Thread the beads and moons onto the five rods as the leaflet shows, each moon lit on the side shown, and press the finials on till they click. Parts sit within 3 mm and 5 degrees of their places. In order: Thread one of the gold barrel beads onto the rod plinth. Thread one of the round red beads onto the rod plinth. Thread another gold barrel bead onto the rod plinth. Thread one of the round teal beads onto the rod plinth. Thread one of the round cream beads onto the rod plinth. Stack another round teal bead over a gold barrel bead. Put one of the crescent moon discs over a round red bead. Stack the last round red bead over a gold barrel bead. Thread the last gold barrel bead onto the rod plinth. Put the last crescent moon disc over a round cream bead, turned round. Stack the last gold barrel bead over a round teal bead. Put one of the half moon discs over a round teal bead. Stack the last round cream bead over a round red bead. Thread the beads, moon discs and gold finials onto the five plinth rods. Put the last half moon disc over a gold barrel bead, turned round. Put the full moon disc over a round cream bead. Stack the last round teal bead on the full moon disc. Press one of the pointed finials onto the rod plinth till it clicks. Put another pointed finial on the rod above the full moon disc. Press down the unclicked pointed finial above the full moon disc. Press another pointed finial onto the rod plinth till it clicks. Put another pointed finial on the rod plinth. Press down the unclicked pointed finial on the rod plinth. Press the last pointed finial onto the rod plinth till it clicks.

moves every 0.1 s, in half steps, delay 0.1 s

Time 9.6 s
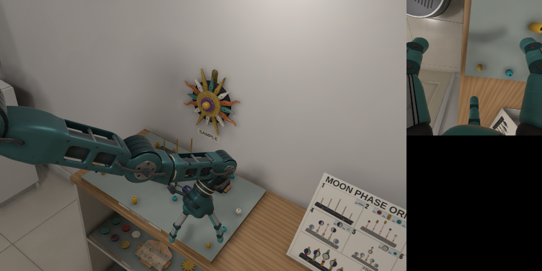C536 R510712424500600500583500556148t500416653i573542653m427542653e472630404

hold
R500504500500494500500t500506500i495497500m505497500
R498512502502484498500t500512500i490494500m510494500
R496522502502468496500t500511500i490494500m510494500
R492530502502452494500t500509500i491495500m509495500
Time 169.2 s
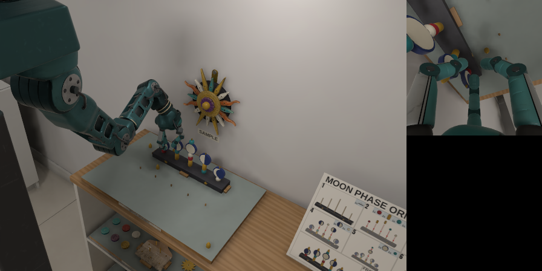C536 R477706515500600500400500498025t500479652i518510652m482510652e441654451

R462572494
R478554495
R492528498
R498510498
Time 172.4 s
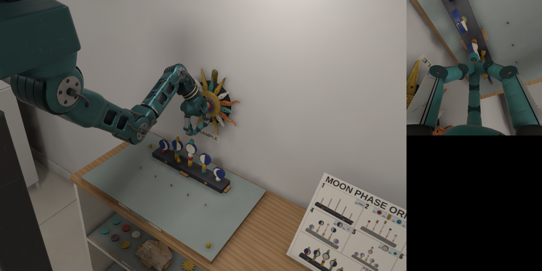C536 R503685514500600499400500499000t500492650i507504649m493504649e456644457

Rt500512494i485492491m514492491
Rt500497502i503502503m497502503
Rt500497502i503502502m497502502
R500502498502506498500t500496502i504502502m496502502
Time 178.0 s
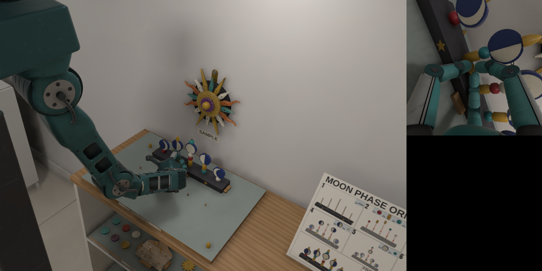C536 R491722516523526594583444495007t500486651i507504648m489507650e450664423

Rt500510496m511493494
hold
Rm512493493
Rt500508496i498499499m512493494
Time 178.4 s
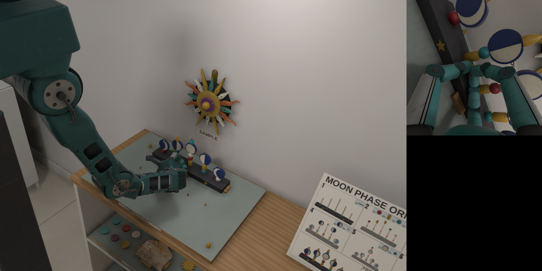C536 R491722516523526594583444495002t500487651i501501645m488507651e450664423

R498498494t500507497i499500500m510494495
R497496488t500506497i500500501m509495495
R493494478i501500501m508495495
R489492471498500500500t500505498i501501501m507496496
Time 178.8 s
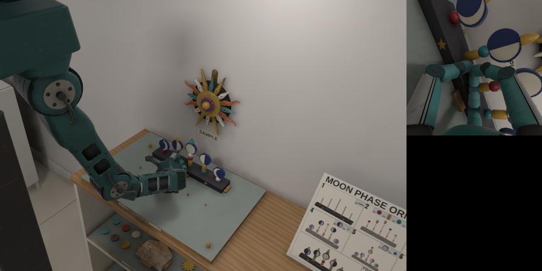C536 R490721514523526594583444495002t500487651i502501646m489507651e449665421

R486494467494500502500i502501501
R486494467488500505500t500504498i502501502m506497497
R485496471482498507500t500504498i503502501
R487498477480498509500i502501501m505497497
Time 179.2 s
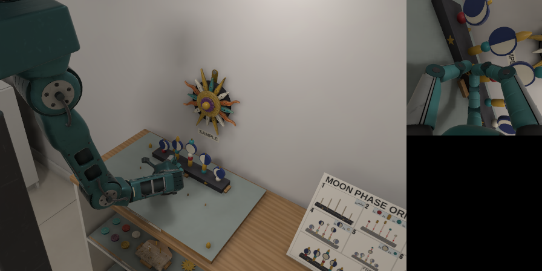C536 R488720507522533592584446499004t500486652i503502648m488507651e443667415

R489500481478498509500t500503498i502501501m504498498
R491500483478498509500t500504498
R491502485477498511500i500500501m505497497
R491506487477498511500t500505498i499499499m506497497
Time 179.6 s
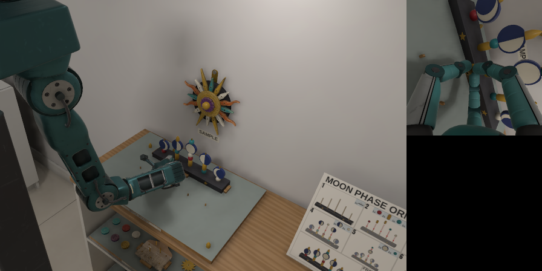C536 R485721503517551584588454510006t500486651i506503649m488507651e441668414

R493508490478498509500t500506498i498499499m507496497
R492512492478498509500
R494520494484500507500
R494528496490500503500
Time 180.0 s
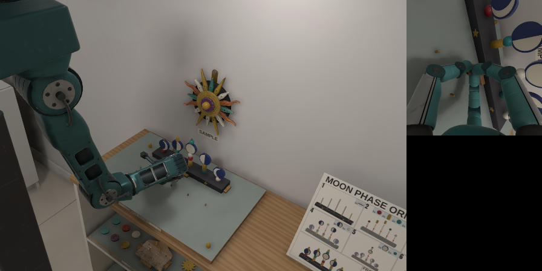C536 R483724500513564576591461517004t500487652i504502648m488507651e443667416

R496526498t500504499i502501502m505497498
R498516500t500503499i503502502m503498499
R500508500t500502499i504502502m502499499
Rt500501499i502501501m501499499
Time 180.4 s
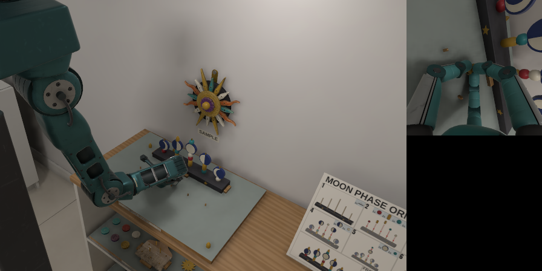C536 R483728500513565575591462518007t500486652i506504650m488507652e444667417

Ri499500500m501500500
Rt500499500i498499499m501500500
Ri499500499m499500500
Rt500498500i501501499m499501499
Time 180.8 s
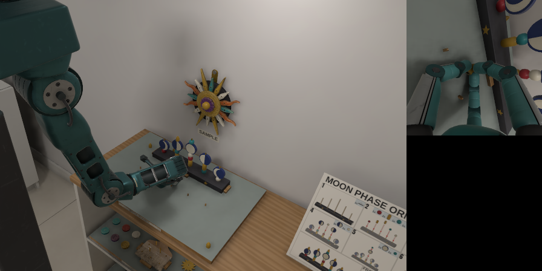C536 R483728500513565575591462518008t500485652i506503649m487507652e444667417

Rt500497500i502501500m498501500
Rt500494500i507504501m494503500
Rt500493500i509505502m493504500
Rt500496501i509505503m494504501
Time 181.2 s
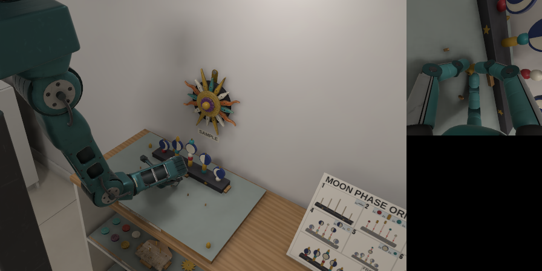C536 R483728500513565575591462518016t500481652i510506649m484509652e444667417

Rt500496501i507504502m498501501
hold
hold
Rt500497501i501501501
